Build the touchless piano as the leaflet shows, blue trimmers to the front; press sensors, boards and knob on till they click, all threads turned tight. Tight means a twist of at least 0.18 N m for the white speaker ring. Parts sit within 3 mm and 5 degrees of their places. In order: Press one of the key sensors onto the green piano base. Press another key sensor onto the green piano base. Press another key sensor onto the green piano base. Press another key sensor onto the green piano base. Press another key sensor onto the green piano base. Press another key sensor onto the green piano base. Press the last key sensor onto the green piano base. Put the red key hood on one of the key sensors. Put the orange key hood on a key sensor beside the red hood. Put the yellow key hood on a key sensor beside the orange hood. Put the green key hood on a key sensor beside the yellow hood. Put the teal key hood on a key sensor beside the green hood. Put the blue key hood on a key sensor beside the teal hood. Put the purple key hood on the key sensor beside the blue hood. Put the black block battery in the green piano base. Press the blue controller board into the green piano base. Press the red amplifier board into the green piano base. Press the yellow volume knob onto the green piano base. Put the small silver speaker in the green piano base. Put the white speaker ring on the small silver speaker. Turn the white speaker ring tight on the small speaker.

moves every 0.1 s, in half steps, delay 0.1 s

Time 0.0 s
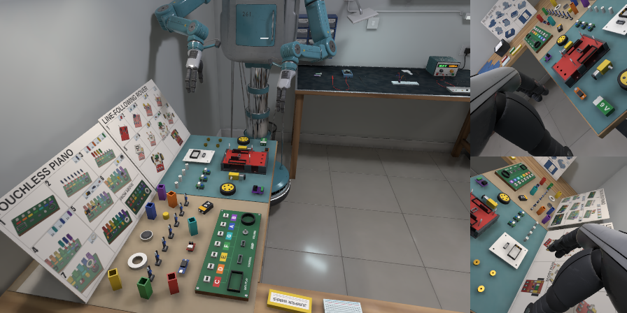C532 R455604558500600500476500403096t515488623i521606624m504606625e415549640 L543625552500600500524500597096t515512623i521394624m504394625e602587626

hold
B500501499
B500504496
B500508491
B499512487
B499517483
B499521479
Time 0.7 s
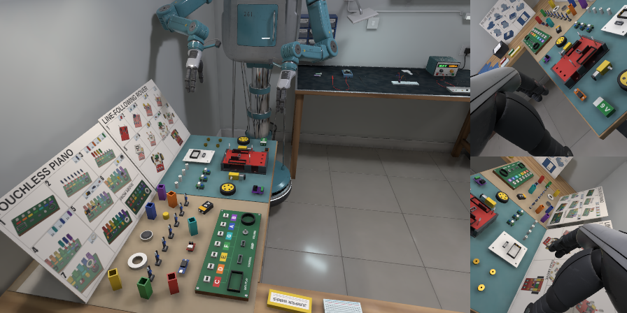C532 R455605559500600500473500404096t515488623i521606624m504606625e419549643 L543625550500600500527500596096t515512623i521394624m504394625e605587622

B500524475
B500528471
B500532466
B499536462
B499539459
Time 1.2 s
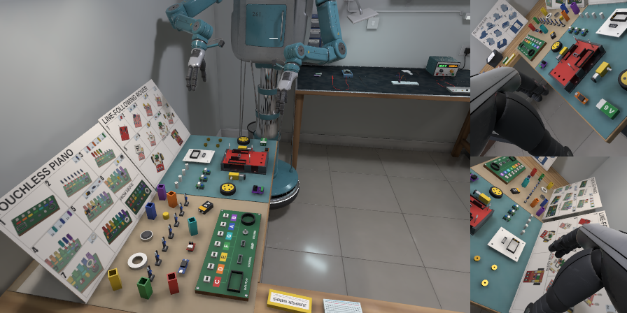C532 R456605564500600500462500407096t515488623i521606624m504606625e431549652 L544625546500600500538500593096t515512623i521394624m504394625e613587609

B500542456
B500546452
B500549449
B500552446
B501555442
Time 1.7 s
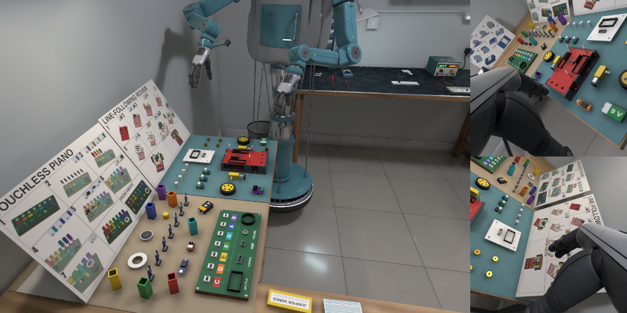C532 R461604572500600500446500416096t515488623i521606624m504606625e452549663 L543625538500600500554500584096t515512623i521394624m504394625e623587587

B501558439
B501560437
B501562435
B501564432
B501567430
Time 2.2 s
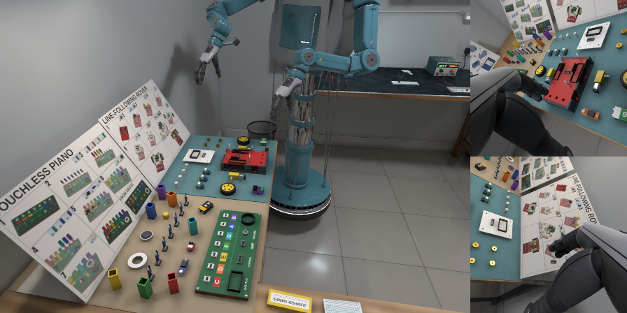C532 R468604580500600500428500431096t515488623i521606624m504606625e482549671 L540625528500600500572500569096t515512623i521394624m504394625e629587556

B501569428
B501570427
B502571425
B502572424
B502573423
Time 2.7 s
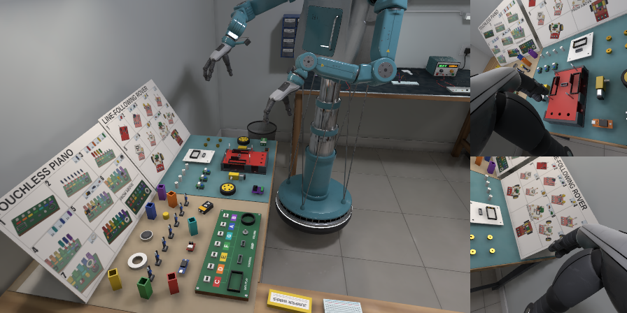C532 R479604588500600500411500454096t515488623i521606624m504606625e518549671 L534625518500600500589500546096t515512623i521394624m504394625e627587519

B502574422
B502575422
B502575421
B502575421
B502575421
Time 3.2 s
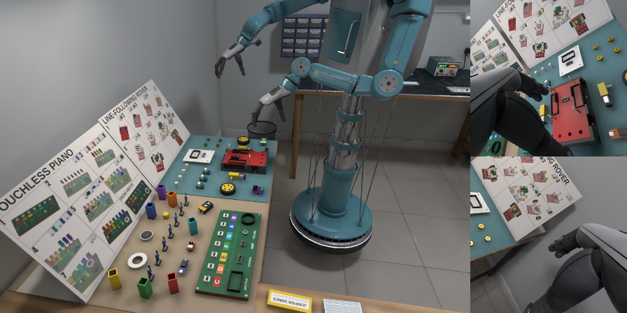C532 R493604592500600500402500482096t515488623i521606624m504606625e555549660 L524625509500600500598500518096t515512623i521394624m504394625e613587483

B502575422
B502574423
B502573424
B501572424
B501571425
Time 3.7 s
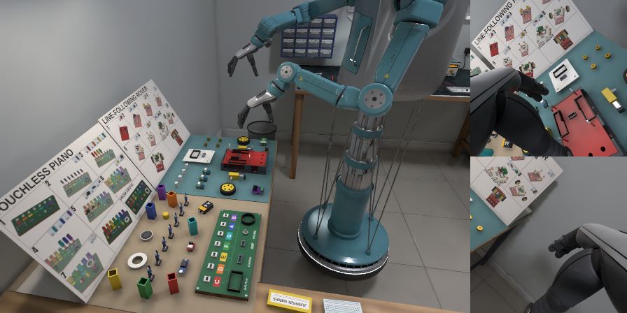C532 R507604592500600500401500512096t515488623i521606624m504606625e586549639 L512625503500600500599500488096t515512623i521394624m504394625e590587452

B501569427
B502567429
B502566431
B501564433
B500561436
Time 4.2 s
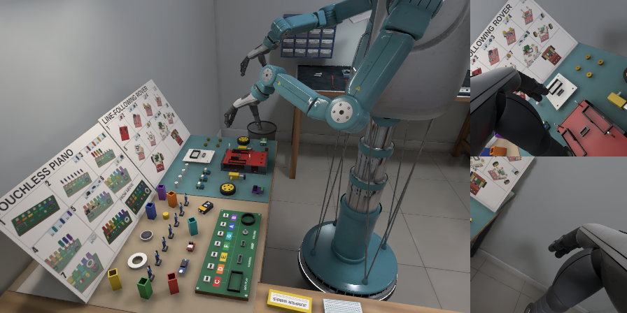C532 R519604589500600500408500538096t515488623i521606624m504606625e608549613 L500625502500600500592500462096t515512623i521394624m504394625e562587432

B500559438
B500557441
B501554444
B501550447
B500547450
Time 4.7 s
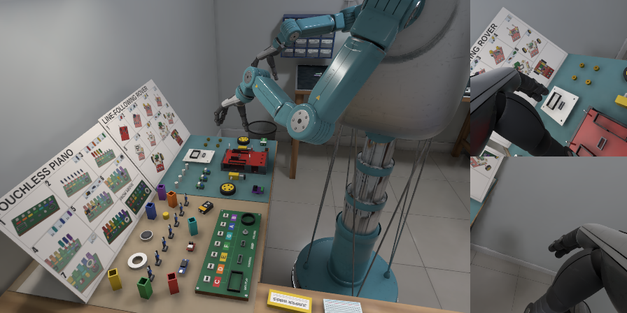C532 R529604583500600500419500558096t515488623i521606624m504606625e620549587 L491625502500600500581500442096t515512623i521394624m504394625e535587421

B499544453
B499541457
B500538461
B500534465
B500530468
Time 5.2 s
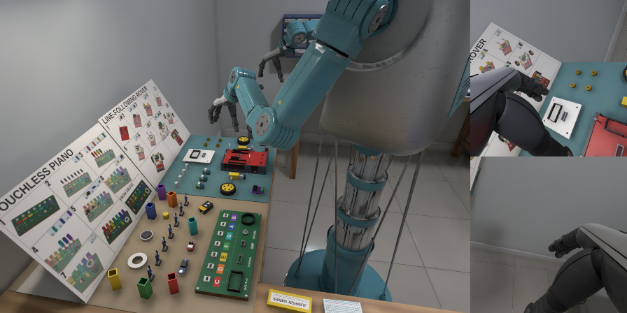C532 R534604578500600500429500571096t515488623i521606624m504606625e625549567 L484625505500600500571500429096t515512623i521394624m504394625e515587417

B499526472
B499523476
B499519480
B500515485
B500510489
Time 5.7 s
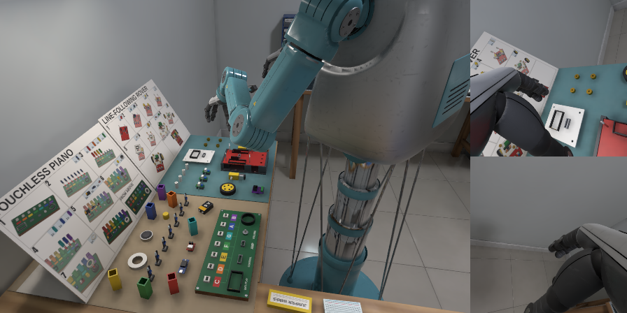C532 R537604574500600500436500577096t515488623i521606624m504606625e627549556 L480625506500600500564500423096t515512623i521394624m504394625e504587416

B500506493
hold
hold
hold
Lm500501500
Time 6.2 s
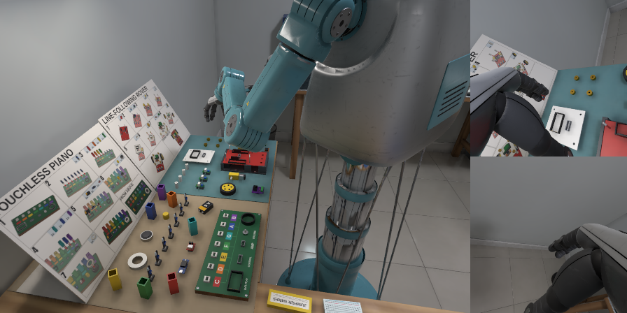C532 R538604574500600500438500578096t515488623i521606624m504606625e627549555 L479625507500600500562500422096t515512623i521394624m504394625e502587416

Li498500500m500515500
Li496500500m500547485
Li495500500m501554465
Lm502540454
Li498500500m502517465
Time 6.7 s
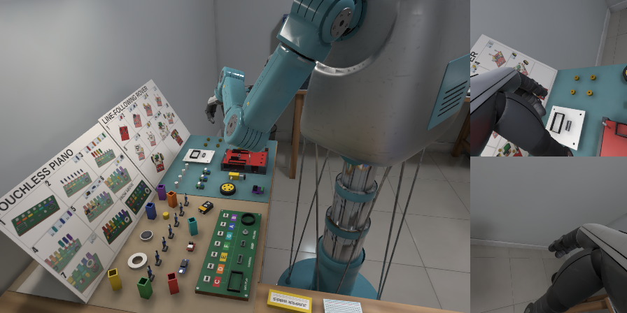C532 R538604574500600500438500578096t515488623i521606624m504606625e627549555 L479625507500600500562500422076t515512623i517395624m505447600e502587416

Lm501505483
hold
hold
L494502485498496501500t500495501i500505501
L485504464497488502500t500489501i500511501
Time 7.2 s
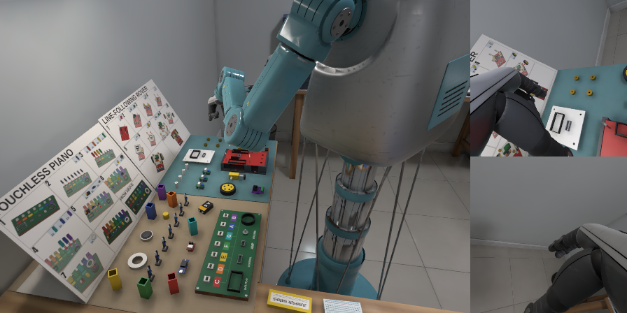C532 R538604574500600500438500578096t515488623i521606624m504606625e627549555 L479625507500600500562500422071t515512623i516395624m506457575e502587415

L472510433495480504500t500488501i500512501
L460514407492472503500t500487500i500512500
L454516392491466504500t500488500i500513500
L450516387491464504500t500488500i500513500
L450516387489464506500t500487500i500513500
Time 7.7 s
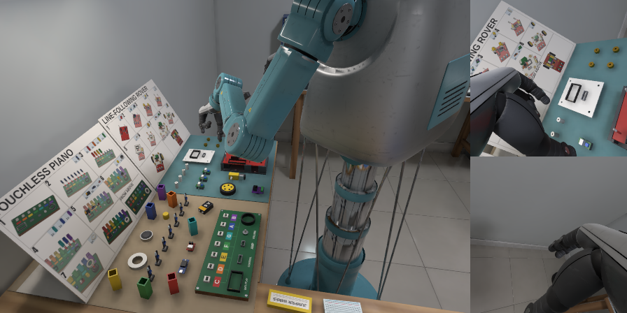C532 R538604574500600500438500578096t515488623i521606624m504606625e627549555 L470628485498600494579498439042t515493624i516416625m506457575e504587399

L452516386489464506500t500489500i500512500
L451516384490464507500t500491500i500512500e504484435
L451516384490464507500t500491500i500511500
L452514389489466506500t500491500i500504500
L456514398491468504500t500491500i500505500
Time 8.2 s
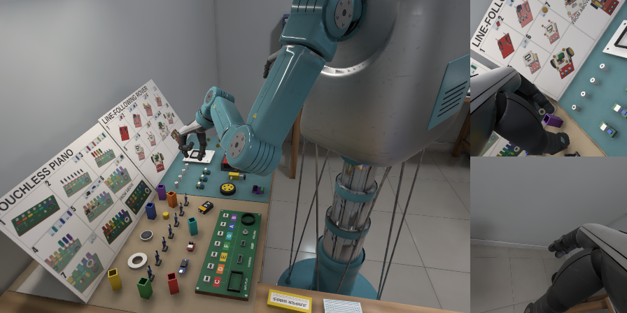C532 R538605574500600500438500578096t515488623i521606624m504606625e627550555 L457632454496599485595499468017t515477625i516434625m506457574e506583382

L466510425492476503500t500495499i500507499m500500499
L478508451494484502500t500499500i500502500m500499500
L489504476t500497499i500503499m500499500
L497502492498498501500t501489497i501509497m500500498
Lt500499500i499500500m500501500
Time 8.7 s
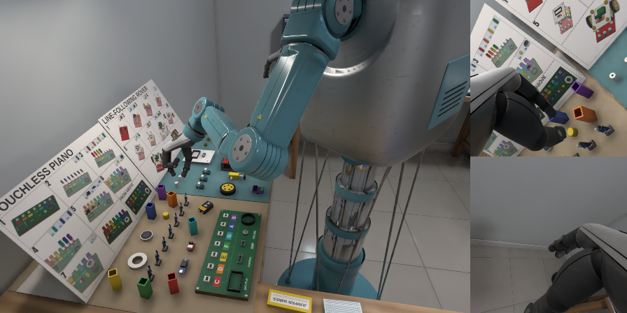C532 R538604574500600500438500578096t515488623i521606624m504606625e627550555 L450634439497598479599499483007t515469624i516439625m506456574e507581378

Lt500496499i500503499m500501499
Lt499504502i499494502m500500501
hold
L501502502
L501510502
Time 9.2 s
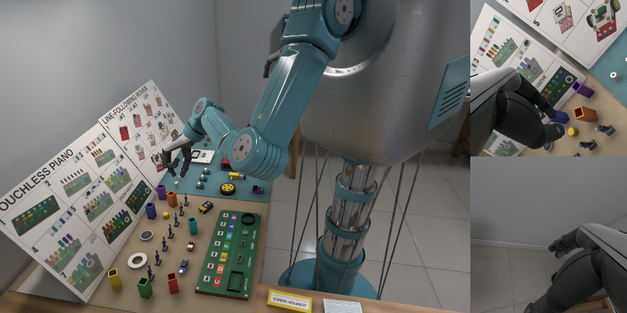C532 R538604574500600500438500578096t515488623i521606624m504606625e627550555 L450634439497598479599500483006t515468624i515439625m506456574e507581378

L502522503
L506536505
L509546508
L509552508501502502500
L507554510
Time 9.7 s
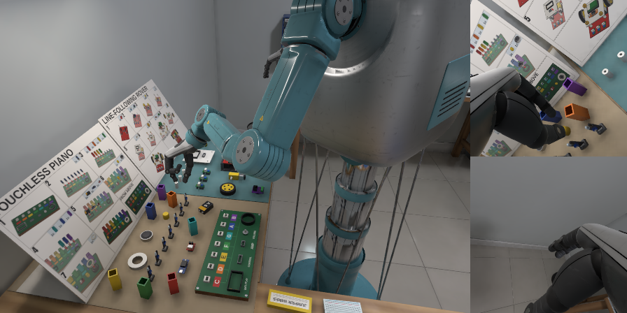C532 R538604574500600500438500578096t515488623i521606624m504606625e627550555 L452642441497598479599500483007t515469625i515438625m506456574e510584381

L509554508e508510517
L506550508
L502542503
L501532502
L500524500
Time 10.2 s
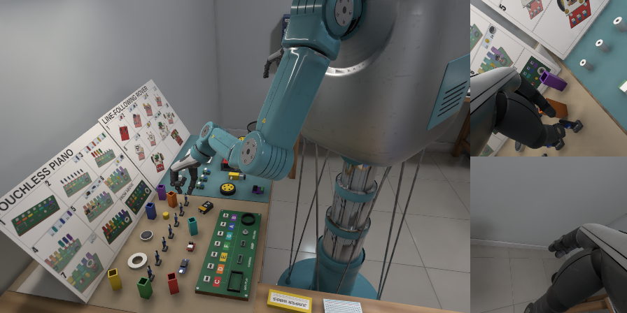C532 R538604574500600500438500578096t515488623i521606624m504606625e627550555 L453655442496598479598500482007t515469625i515438625m506456574e512587385

L500516500
hold
hold
hold
Lt500493500i500505500
hold
